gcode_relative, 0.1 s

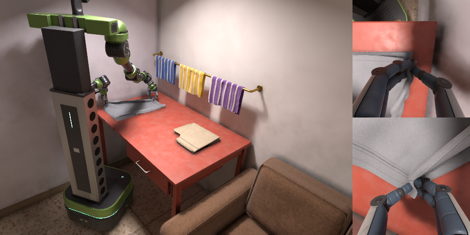R 663 -210 807, -7 -10 -99, -8 99 -9, 0, tips 0 -6 141, 12 9 144, -12 9 144. L 375 131 832, 0 1 -100, 61 79 1, 0, tips 0 5 141, 12 -8 144, -12 -8 144. Base. Camera -1262 -1049 1747, 84 26 -47, 32 -95 4

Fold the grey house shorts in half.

T2 G91 G1 X-0.2 Y-1.0 Z-1.9
